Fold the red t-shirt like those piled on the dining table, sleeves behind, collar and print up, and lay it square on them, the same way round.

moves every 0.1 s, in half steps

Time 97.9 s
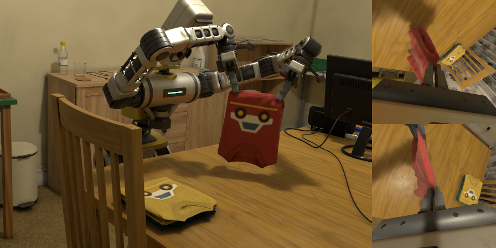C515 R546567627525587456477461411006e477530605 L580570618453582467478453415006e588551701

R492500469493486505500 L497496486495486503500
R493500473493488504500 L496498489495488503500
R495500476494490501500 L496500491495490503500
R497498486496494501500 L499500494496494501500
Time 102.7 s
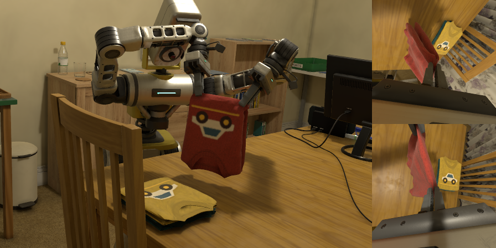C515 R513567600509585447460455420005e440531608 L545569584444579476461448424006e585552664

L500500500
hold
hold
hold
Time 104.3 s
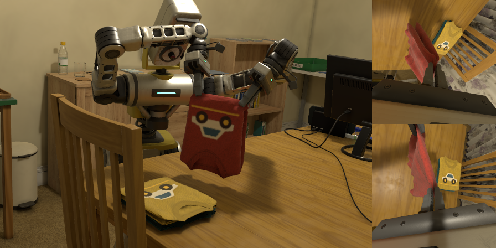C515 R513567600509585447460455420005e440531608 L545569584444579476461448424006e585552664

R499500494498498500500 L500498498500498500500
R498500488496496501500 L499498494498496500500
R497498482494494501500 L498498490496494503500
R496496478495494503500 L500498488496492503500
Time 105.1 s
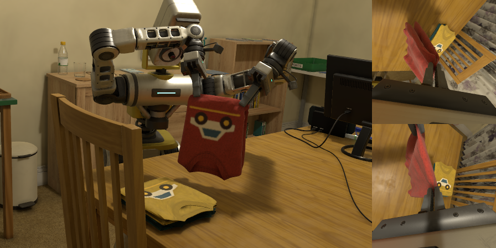C515 R512566591512581442470448420005e436533605 L545568579445576466471444422006e585552664

R490496459491484506500 L497494476493484504500
R491496455489484504500 L497494474492484502500
R490496451487482505500 L497496472492482502500
R492494449487482505500 L497496472493480504500
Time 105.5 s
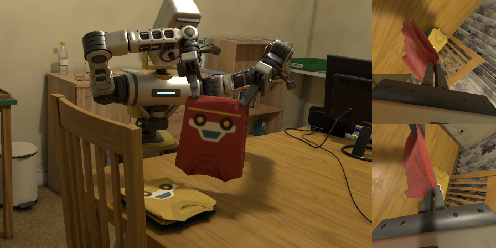C515 R510565582517577438482441422005e431535603 L544567574448573455481440422006e585551665

R491496445486480503500 L496496470491480504500
R490498441484480503500 L496496468490478502500
R490498439484478503500 L495496466490478502500
R492496438484478503500 L493496465488478502500
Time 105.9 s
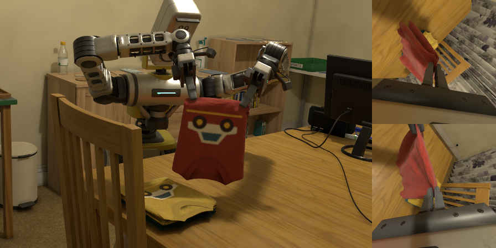C515 R508565569525570434495432426005e424540600 L543566567455569443495434425006e585550665

R493498434484478503500 L493498465488478502500
R493498434484478501500 L493498465488476502500
R493500432484478501500 L493500463488476502500
R495500432484476499500 L490500461488476500500
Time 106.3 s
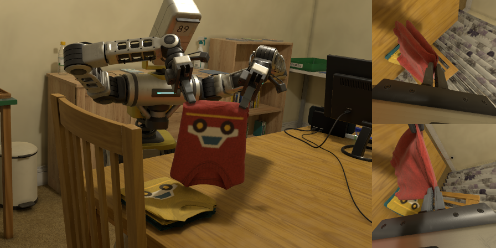C515 R506564555535563431507425435005e417545598 L541566559465563431508428431006e583548664

R497500431484476499500 L492500461490476500500e476474491
R496500429484476499500 L492500461490476500500
R499500431483476497500 L492502461487476498500
R499502431483478497500 L490502461487476498500
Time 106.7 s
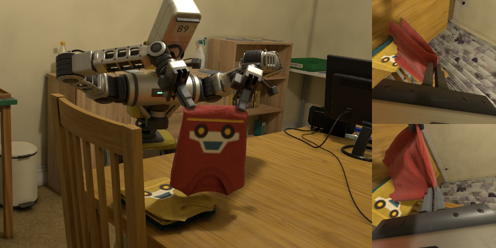C515 R506564540548555431517417446005e412552596 L540567550479557421519423439006e577543661

R499500433485478497500e491524494 L488500462489478498500
R500502437485478497500e493520495 L489500463489478498500
R500502439485480495500 L491502463489478498500
R501504443487482494500 L489502465491480498500
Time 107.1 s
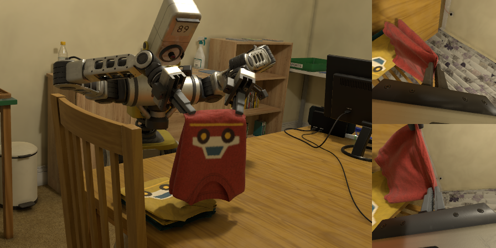C515 R506565526560546435522412458005e411557594 L537567542493551414527418450006e568539656

R503502444489482494500 L489504465493482497500
R504502448489484494500 L489502467493482495500
R501502453489486494500 L490504471493484495500
R500506459489488496500 L491504473493484497500
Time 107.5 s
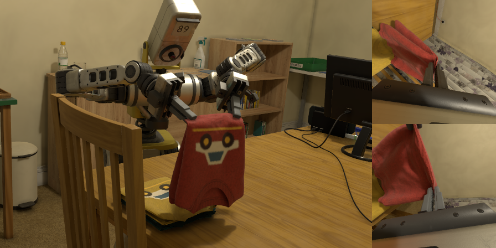C515 R506566514570538439522408468005e414563592 L535568535505546411530415457006e558538651

R501512463489488496500 L493512475495486497500
R501518465491490496500 L493518477495488497500
R500522467493492495500 L494522479496490499500
R501522473493492495500 L493522483498490498500
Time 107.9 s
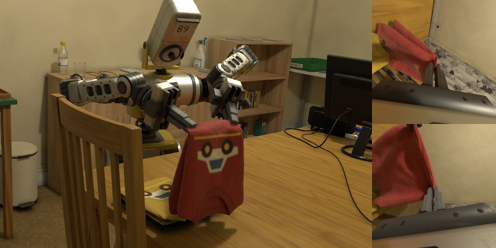C515 R507569508575533442521406474005e418570590 L533570530514543411532413462006e551541646

R500520478493494495500 L495520485497492496500
R500518482493494497500 L495518487498494498500
R499516486496496499500 L496514491498496498500e491518487
R500512488498498498500 L496512493498496498500e496518489
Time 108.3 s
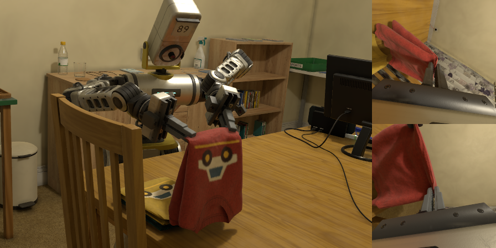C515 R507573503579528445520404479005e421575589 L532575527519542411532412466006e547544643

R501506494498498498500
hold
R498500500
hold
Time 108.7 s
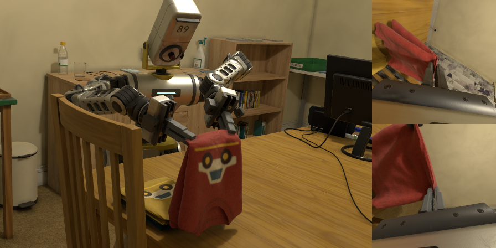C515 R507574502579527445519404480005e422576589 L532576526520541411532411467006e547546642

hold
hold
R500498500
hold
R500498500
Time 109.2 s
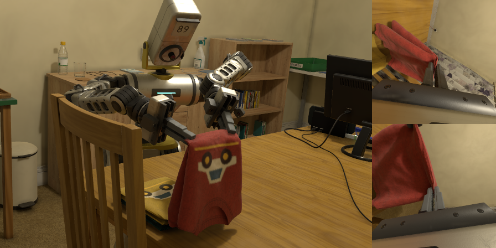C515 R507574502579527445519404480005e422576589 L532576526520541411532411467006e547546642

hold
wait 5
R499510504500500502500 L499508504502500502500
R496518509503500504500 L498516509
R492520510505500503500 L494516511503500504500
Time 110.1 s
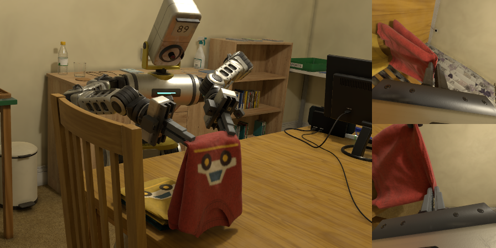C515 R506576503579529446520404479005e421576589 L532578527520542412533412466006e547546642

R490514512505500503500 L490512512503498504500
R485508515505500505500 L487506515502498502500
R481504518503498505500 L481504518502500502500
R478504523505498505500 L480502522503500504500
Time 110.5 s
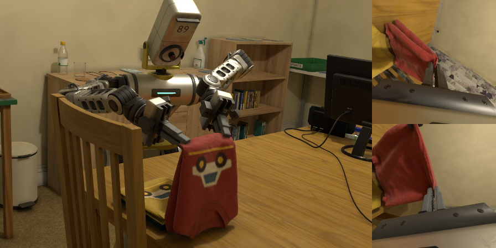C515 R503578506578533447523406476005e416576590 L529579530520544413535413464006e548544643

R476504525505498505500 L476504525503500504500
R474504525505498505500 L474504525505500503500
R472506526505498505500 L472504526505500503500
R473508528505500505500 L473508528503500504500
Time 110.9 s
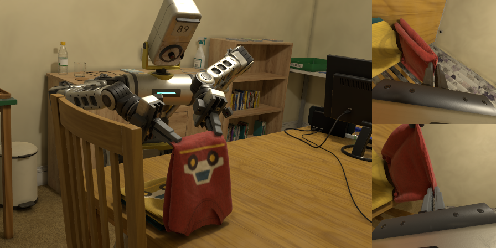C515 R498579511578538449527408472005e408575592 L523580536518547414537415461006e548541645

R473510528505500505500 L473510528503500504500
R473516528505500507500 L473514528503500504500
R473520528505500507500 L473518528505500503500
R473522530505500505500 L473520528505500503500
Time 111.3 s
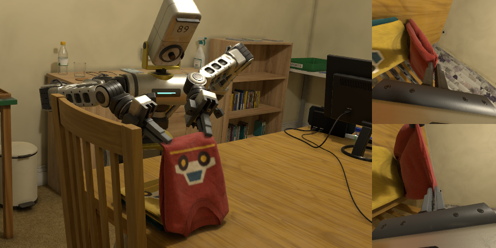C515 R493582517576543451530410469005e400575594 L518583541517549415538417460006e547539647

R471522530507498505500 L471522528503500504500
R471526528507498507500 L471526528503500504500
R473526528505500507500 L473526528503500504500
R473528528505500507500e471496516 L473526528505500505500e490494502
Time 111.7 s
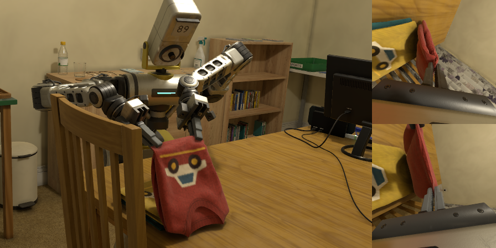C515 R486588524574548453534413465005e393576598 L512589548516552416541419458006e546538647

R473528528505500507500 L475526527
R474528525507500505500 L474528525505500503500
R476532525507500505500 L476530525505500505500
R476534525505500507500 L476530523
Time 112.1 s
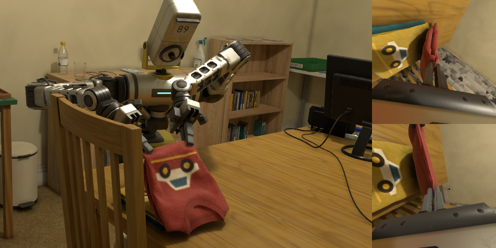C515 R480594529572553455537416460005e387576601 L506595553514555418543422455006e545537647

R476532523505500507500 L476530523503500504500
R476532523505498505500 L478532523505500503500
R478532523505498505500 L480532522505500503500
R480532520505500505500 L480532520503500504500
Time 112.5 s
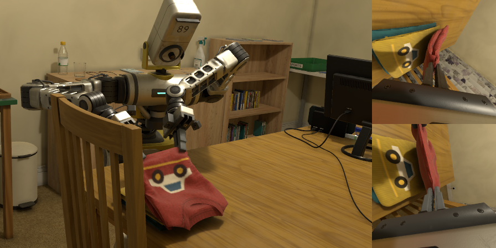C515 R475601534570558458541419458005e382577605 L501601558513558419545424453006e543539646

R481532518505500505500 L482530520
R481532518505500505500 L482532520502500502500
R483532518 L483530518502500502500
R483530518503500504500 L485530515e486506493
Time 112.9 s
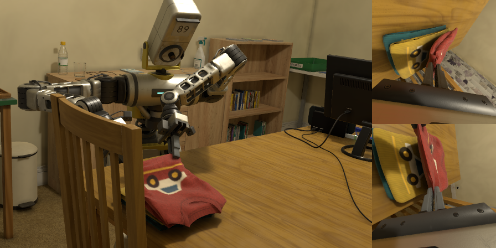C515 R471608538568561459543422455005e379579607 L497608562512559420546425452006e541541644

R485530515505500503500 L487528515502500502500e487506494
R487528515505500503500 L485526515
R488526513505500503500 L486524513502500502500e500518490
R488522513503500504500 L488522513e507524486
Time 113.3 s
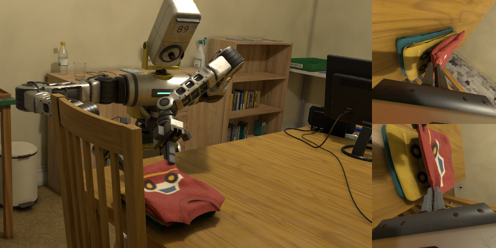C515 R469613541567563461545424453005e376580610 L495613565512560421546426451006e539543642

R488522511503500504500 L490522510501500504500e508524488
R490522510503500504500 L492520510e502518491
R492518510 L493516507
R495510505 L495510505
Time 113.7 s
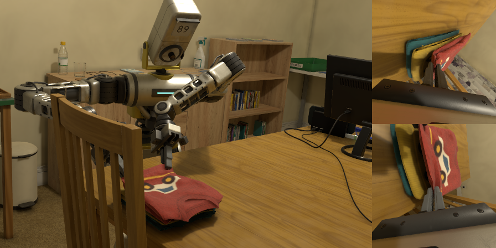C515 R466618544566565462546426452005e375581611 L492618567511560421548427451006e540547640

hold
hold
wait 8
L500500502
R498500502500500502500 L499502504
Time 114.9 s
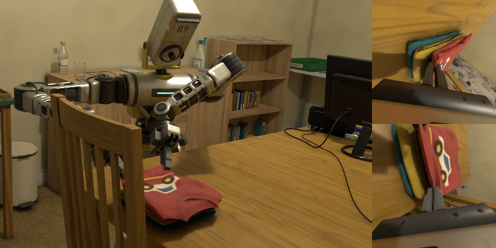C515 R466619544565565462546426452005e375581611 L492618568511560421548427451006e540547640

R497502505502498502500 L497504507500498500500
R493504507502498502500 L494506509
R494508509 L492508512
R494510511500500502500 L490510512
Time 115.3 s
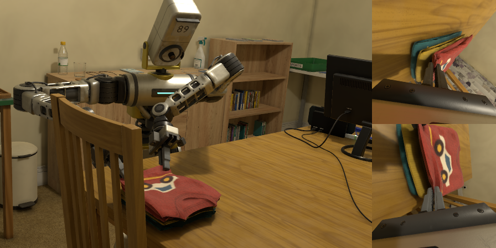C515 R465619545565566463547426452005e374581612 L491620569511560421548427451006e539547640

R494512511 L490510512
R492512510502498502500 L492512512502498500500
R492512510 L492512512e501514494
R494514509 L492512512e506522491
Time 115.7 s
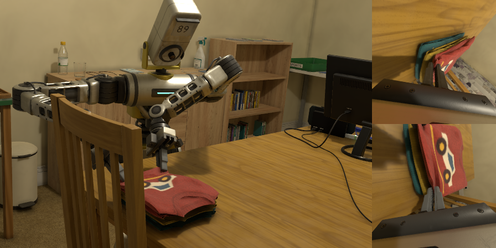C515 R463622548565567464548427451005e373581614 L489622572512561421548427451006e538549639

R496514509 L494512511e507520493
R495510507 L496512509e503512495
R495510505 L495512507
hold
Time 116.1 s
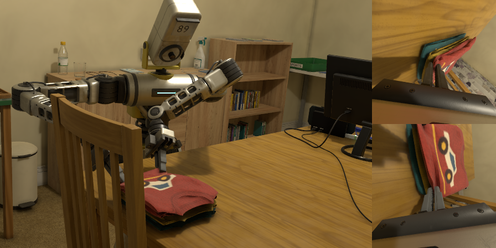C515 R463623549566566464548426452005e371581615 L488623573513560421548426452007e538552638

L496508503502500502500
hold
hold
R500502500502500502511 L500502502502500502509
R504496497502500502523 L504496499502500502521
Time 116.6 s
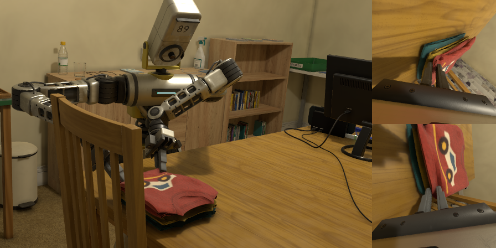C515 R462624549565567464548427451027e371581615 L488623573513560421548426452024e538552638

R507490493 L505494497
R509486492500500502516 L507486493502500502516
R509486492 L508486490
R507486493 L509488492500500500500
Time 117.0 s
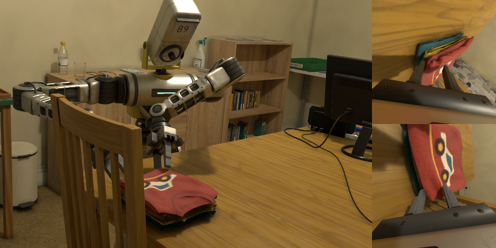C515 R464621547565567464548427451044e373581613 L490621572512561422548427451044e540551639

R500490500 L500492500
R489496508 L490496510
R483498516 L485498515
R482500520 L481498518
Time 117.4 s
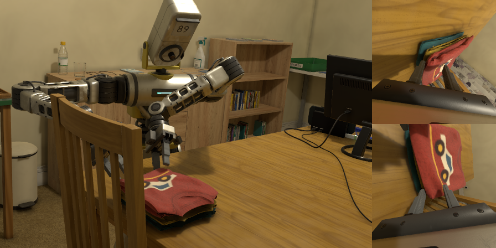C515 R462620549565567464548427451044e372581615 L488620574512561422548427451044e539550639

R480498522 L478496521
R478496523 L478496523
R478492523 L478492523
R478488523500500500503 L478486523500500500503
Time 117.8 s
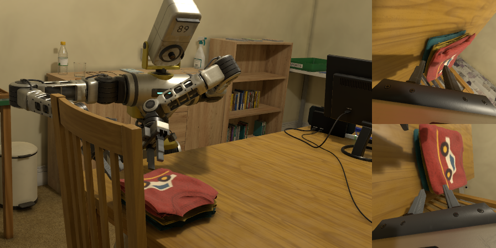C515 R457618554565567464549427451046e367580620 L483618579512561421548427451044e536549639

R478476523502500502500 L478476525502500502500
R478464523505500503505 L481466526505500505506
R478450523507500507500 L483450528505500507500
R480436520508500509506 L487436527508500509506
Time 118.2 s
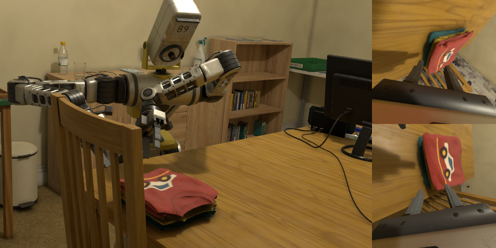C515 R452610559562571467551431448058e365579625 L479610584510564424551431449057e537545641

R483426518510500510500 L489424525510500508500e521460524
R487418515510500510506 L494418522512500510506e524462528
R488412513512500510500 L498412519513500512500
R492412510513500512506e528474464 L501412516513500512506
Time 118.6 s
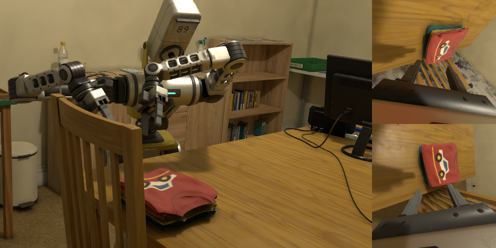C515 R449591562557578473556439443070e367577622 L478591589505571429556440443069e542537647

R495414505511500512500e531466461 L502414512510500510500
R496420503511500512504 L502420510510500510504
R498430502510500510500 L504428507510500510500
R500440502507500507500 L505438507508500509500
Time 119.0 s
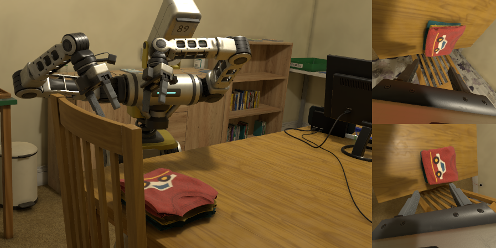C515 R449575563550584479560448439074e374570613 L478575591499576435560449439073e547533651

R500454500505500503500 L505454503
R500470500 L500468502502500502500
R500484500500500502500 L500484500
hold
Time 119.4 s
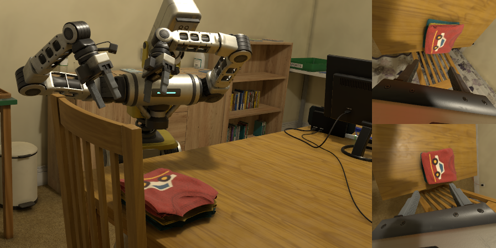C515 R449569563549585480561450438074e377566611 L479569592498577436561451438073e547531652

hold
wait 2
R500502500
R500504498
hold
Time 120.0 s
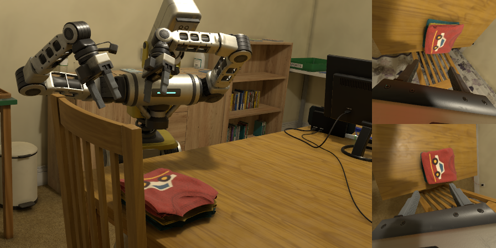C515 R449569563549585480561450438074e377566610 L479569592498577436561451438073e547531652

hold
hold
hold
hold
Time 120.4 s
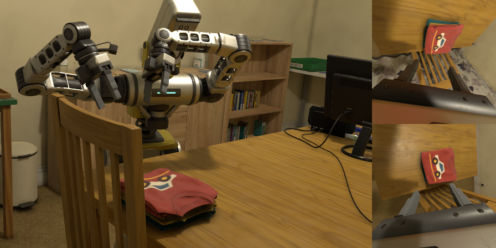C515 R449570563549585480561450438074e377566610 L479569592498577436561451438073e547531652

hold
hold
hold
hold
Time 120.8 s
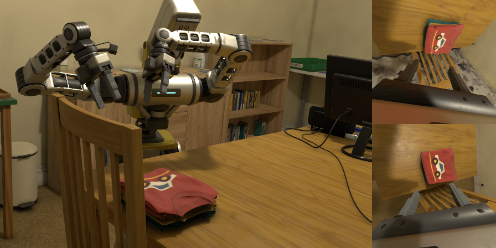C515 R449570563549585480561450438074e377566610 L479569592498577436561451438073e547531652

done
